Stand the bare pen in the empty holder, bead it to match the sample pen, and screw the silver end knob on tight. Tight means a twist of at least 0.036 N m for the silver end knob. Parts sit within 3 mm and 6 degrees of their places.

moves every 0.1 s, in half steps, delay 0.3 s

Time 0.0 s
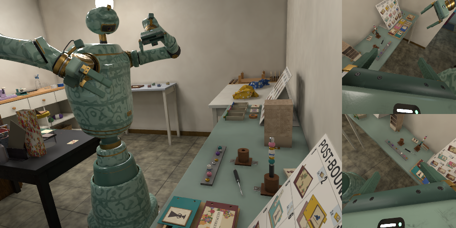C516 R448526436576563515547462420110e344478464 L483497532508556418401515501110e506502633

hold
B501498500
B505493501
B510487501
R502502496 B515480502
B519473502
B523468503
B526464503
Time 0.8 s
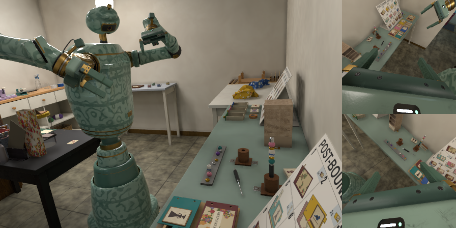C516 R451526431576563515547462420110e347478457 L486497526508556418401515500110e508503628

B529461503
B531458504
B531457504
B532456504
B531457504
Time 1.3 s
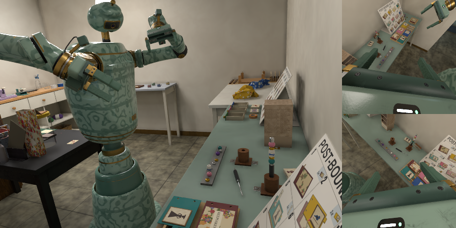C516 R463526408576563516548462421110e358478434 L497497504509556418401515499110e518503606

B529459504
B527464503
B524467503
B519473502
B515479502
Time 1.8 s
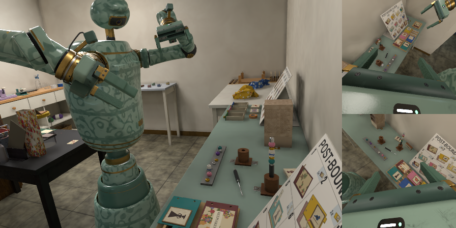C516 R476526384575563517549463421110e371478408 L508497480511556418401515498110e528503582

B511485501
B506492501
L498498504
hold
hold
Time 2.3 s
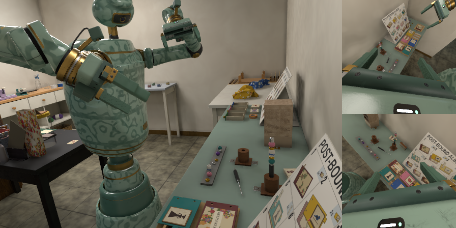C516 R482526372575563518550463422110e377478396 L514497469511556418401515497110e533502572

hold
hold
hold
hold
R500500500
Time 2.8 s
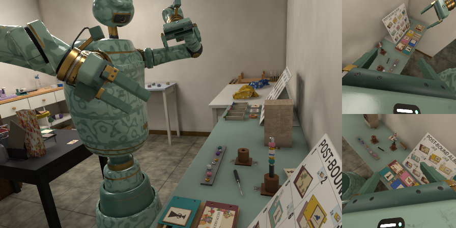C516 R482526372575563518550463422110e377478396 L514497469511556418401515497110e533502572

R504506502501498502500
R510514503504494502500
R518522505507492503500e517524469
R527532508508488504500e523536457
R536542514508484504500e535542446
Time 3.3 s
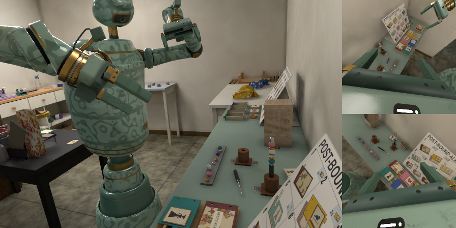C516 R483527373574564520552464422110e378478394 L514497469511556418401515497110e533502572

R543548519509482506500e543548443
R549556529511478509500e561552438
R557564536511474512500e575556436
R563566541508474511500e584556441
R566566552506472513500e597558447
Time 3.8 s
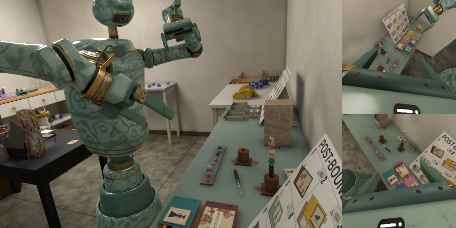C516 R494540378566565537566474429110e389491379 L514497469511556418401515497110e533503572

R567566561503470515500e610556455
R570566568500468517500e618552463
R566564573497468517500
R560554575493470515500
R554548574490472514500e612534500
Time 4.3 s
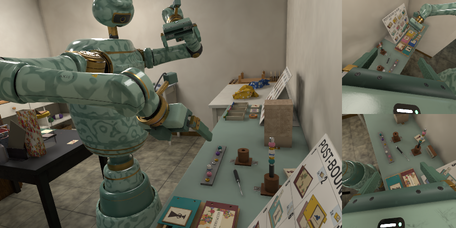C516 R512558392543570557586488450110e417506366 L514497469511556418401515497110e533502572

R551542572489472512500e611520508
R545536568487474509500
R538532561487478509500
R531524551487482506500
R521518541489486505500
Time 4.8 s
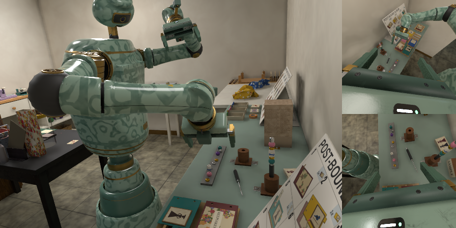C516 R528571412517579559597497476110e448515366 L514497469511556418401515497110e533503572

R516512530492490503500
R511506519496494501500
R504502509497496500500
hold
hold
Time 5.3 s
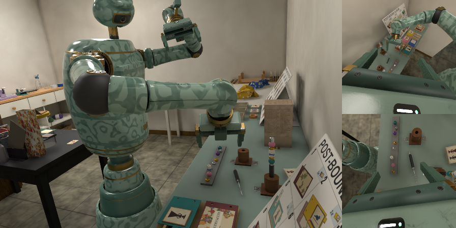C516 R534576422506584553599500488110e462517370 L514497469511556418401515497110e533502572

hold
R500500500500500500460
R509510499500500500460
R520524498500500500460
R537544496500500500470
R551562496
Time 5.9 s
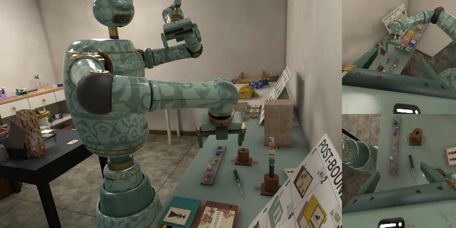C516 R534576422506585553599500489083e463517371 L514497469511556418401515497110e533503572

R548574503
R538576512
R523558516
R511540512499500498500
R505520507
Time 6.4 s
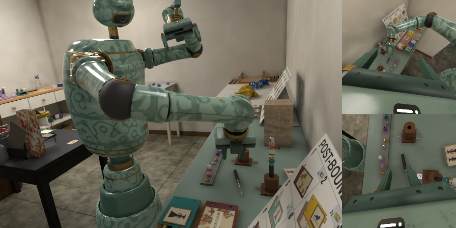C516 R545592422505585553599501489040e475526379 L514497469511556418401515497110e533502572

hold
hold
hold
hold
hold
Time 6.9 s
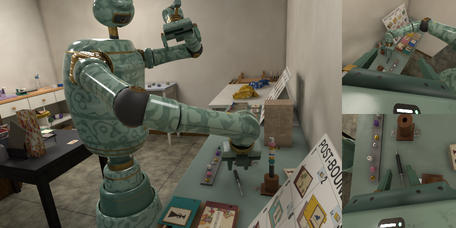C516 R548599424506585553599500489040e477529381 L514497469511556418401515497110e533503572

hold
R499510506500500500490
R499524508
R500536510
R500538510
R497534507
R498524501
R500516500
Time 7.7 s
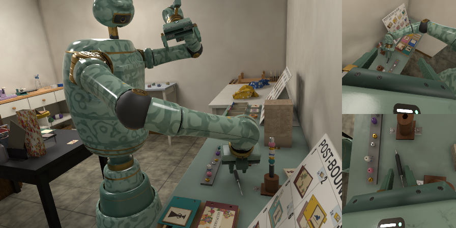C516 R548605426505585553599500489030e478533383 L514497469511556418401515497110e533503572

R500508500
R498504501
hold
hold
R500498500500500500478
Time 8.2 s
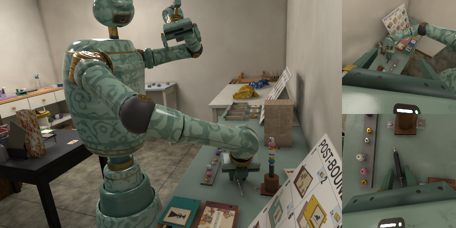C516 R548610427505585553599500489030e479535385 L514497469511556418401515497110e533503572

hold
hold
hold
R498496501
R498484501
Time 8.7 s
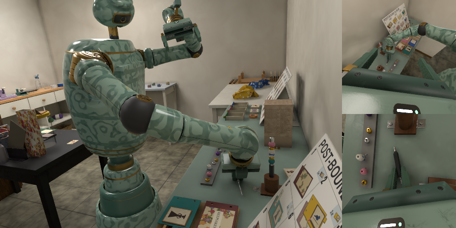C516 R548610427506585553599500489013e479535385 L514497469511556418401515497110e533503572

R500468500
R500454497501506502500
R499450496503514508500
R498458494505522514500
R499470491506530515500
R500476490507532517500
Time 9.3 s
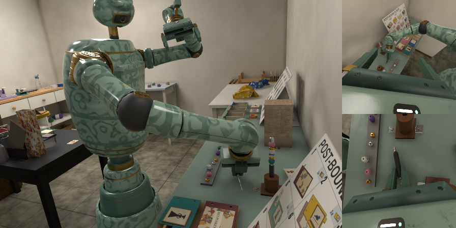C516 R548603426507585553599501486013e477530382 L514497469511556418401515497110e533503572

R499476488507532517500
R499476491508532519500
R499476491508532519500
R499478488507532517500e490484490
R500478490507530517500
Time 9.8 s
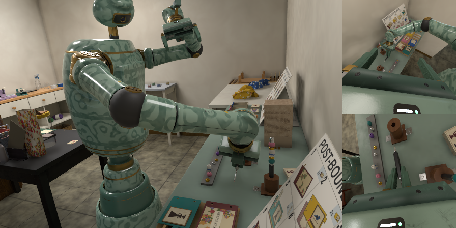C516 R548595424509582556590518459013e474528379 L514497469511556418401515497110e533503572

R499476491508530519500
R500478493509532520500
R500480497509532520500
R501480502508530519500
R502482506508528519500
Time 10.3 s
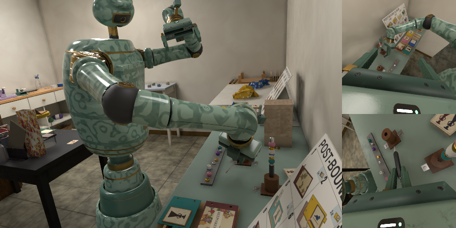C516 R548589421512580559569536437013e472525376 L514497469511556418401515497110e533502572

R504484512509530520500
R504486517509530520500
R507488520509530520500
R506488523511530519500
R506488523511528519500
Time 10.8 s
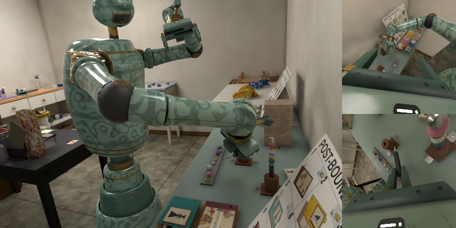C516 R549585423515577562540553425013e471524376 L514497469511556418401515497110e533502572

R506488523510528522500
R506488523510528522500
R506488523511528519500
R506486523512528521500
R506488523510528522500
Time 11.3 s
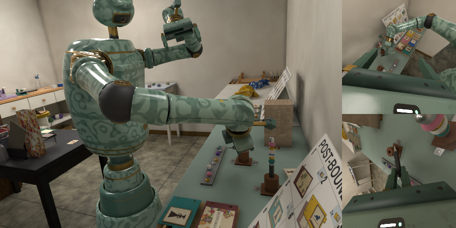C516 R551582429518574565508565424013e472524376 L514497469511556418401515497110e533502572

R506488523510528522500
R506488523513528522500
R506488523513528522500
R506488523512526524500
R506488523510526522500
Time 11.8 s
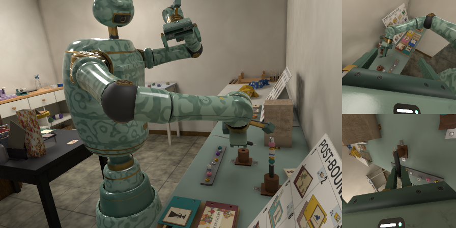C516 R553579435521570568474571434013e473524377 L514497469511556418401515497110e533502572

R506488523513526522500
R505488521513526522500
R505488521513526522500
R506488523513526522500
R506490523514524524500
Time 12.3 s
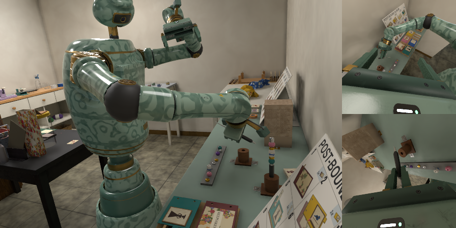C516 R555576441524567571444569454013e474524378 L514497469511556418401515497110e533502572

R508492521514524524500
R507494520514526524500
R505496518513524525500
R504500517513524525500
R506502515514524524500
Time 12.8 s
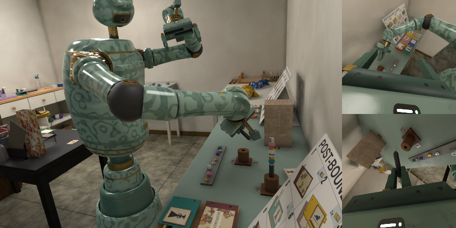C516 R557573447527563573422558479013e476525379 L514497469511556418401515497110e533502572

R504504517514524524500
R506506515514524524500
R504508517516522526500
R506506515516522526500
R506506515516522526500
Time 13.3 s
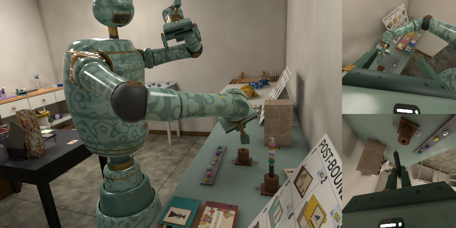C516 R558574451529559575408539505013e477526380 L514497469511556418401515497110e533502572

R504506517514522524500
R503506515514522524500
R504506512516520523500
R502504510511514516500
R502502506507508510500
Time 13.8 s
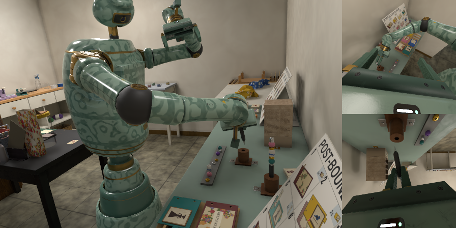C516 R560576455532555577405514529013e479528382 L514497469511556418401515497110e533502572

R500500503503504505500
hold
hold
hold
hold
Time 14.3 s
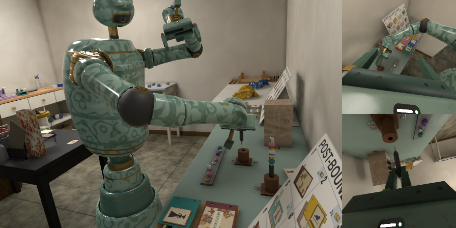C516 R561577457533553578408500539013e479530383 L514497469511556418401515497110e533502572

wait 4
R498496501
hold
hold
hold
R504514495498500501500
R508528490
R507534493
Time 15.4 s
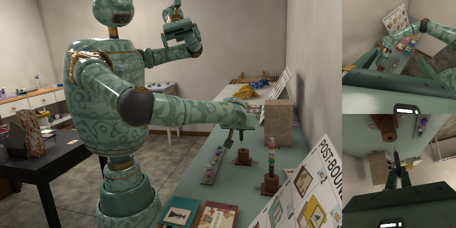C516 R561577457533553578408500539013e479529383 L514497469511556418401515497110e533502572

R502534496500500500500
R500528500
R498520501
R498514501
R497512500
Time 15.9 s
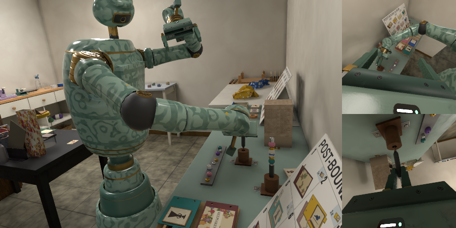C516 R562584456532553578408500538013e480534385 L514497469511556418401515497110e533502572

R499508498
R500504500
hold
hold
hold
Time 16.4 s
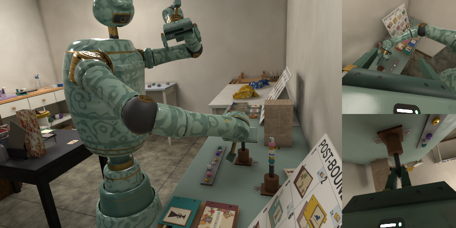C516 R562588456532553578408500538013e480536386 L514497469511556418401515497110e533502572

R498502501
R498506501
R499512498
R499516498
R497518500
R500516500
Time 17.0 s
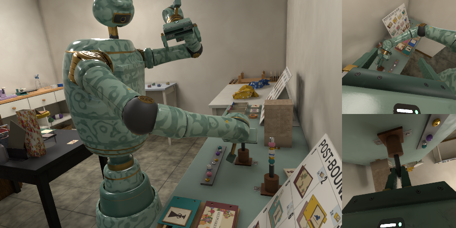C516 R562589456532553578408500538013e480537387 L514497469511556418401515497110e533502572

R500512500
R499506498
hold
hold
hold
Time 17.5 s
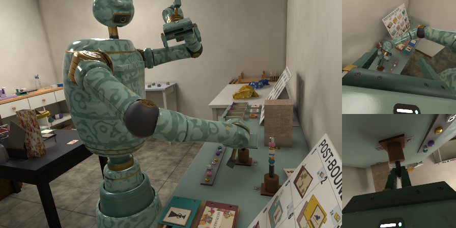C516 R562594456532553578408500538013e480539388 L514497469511556418401515497110e533502572

R500500500500500500518
hold
hold
hold
R496496498
R493490490
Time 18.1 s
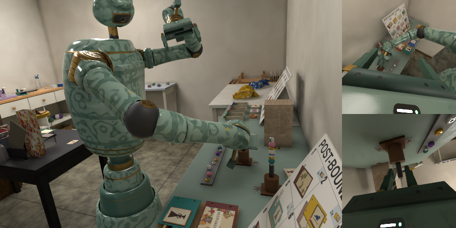C516 R562594456532553578408500538031e480539388 L514497469511556418401515497110e533502572

R490480478
R485468464
R482460457
R482456454
R482464461
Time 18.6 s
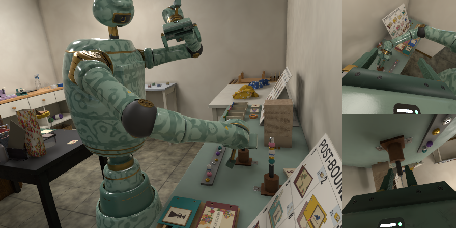C516 R560591452532553578408500538031e477536384 L514497469511556418401515497110e533503572

R487476475
R494486487493488483500
R499494496481466452500
R500498500472452432500
R498500501469448424500
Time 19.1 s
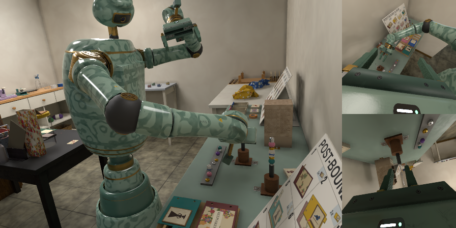C516 R556582442533553578407502538031e472531378 L514497469511556418401515497110e533503572

R498500501469448421500
R498500501470448423500e498506501
R498498501470448423500
R500498500470450423500
R500500500469450424500
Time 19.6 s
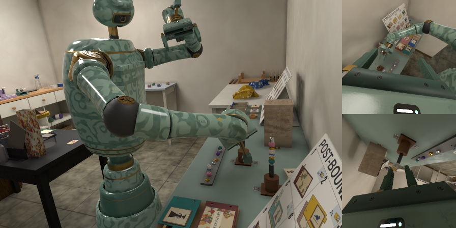C516 R556582442532553578424564488031e471534379 L514497469511556418401515497110e533502572

R500498500469448424500
R498498501469448424500
R500500500470448423500
R498502504476458441500
R495504513483478468500
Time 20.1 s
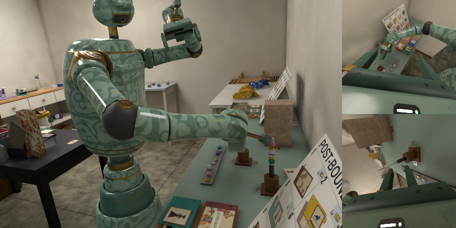C516 R556582442532554578498583444031e470537379 L514497469511556418401515497110e533502572

R492506530484492487500
R488512545479492491500
R486518556473490490500
R483520563470488489500
R483520566469486490500
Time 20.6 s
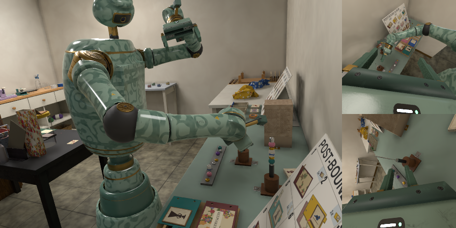C516 R555583447532558575542562434031e471537380 L514497469511556418401515497110e533502572

R483520566469486490500
R483520566469484490500
R484518565469484490500
R483518563468484493500
R482520564468482493500
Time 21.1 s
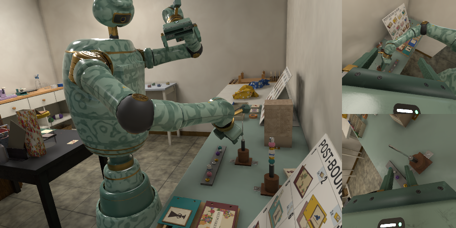C516 R551589464530574560556537426031e481533386 L514497469511556418401515497110e533502572

R483524559468482493500e553482558
R483530546469482495500
R486530532473484497500
R488526518481488497500
R494516509489492498500
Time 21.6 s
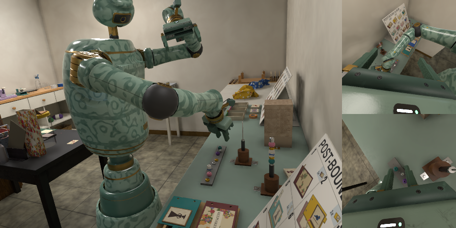C516 R547595481528587540570510429031e495529400 L514497469511556418401515497110e533502572

R497506502494496499500
hold
hold
hold
hold
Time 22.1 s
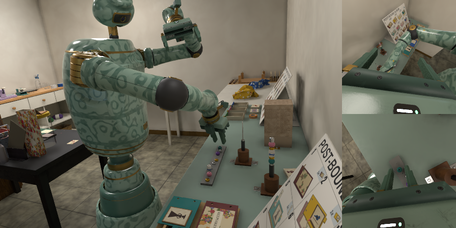C516 R545600485527591531576500435031e499528406 L514497469511556418401515497110e533502572

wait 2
R501510504
R503522508
R502528506
R501526504
R500520503
R500512500
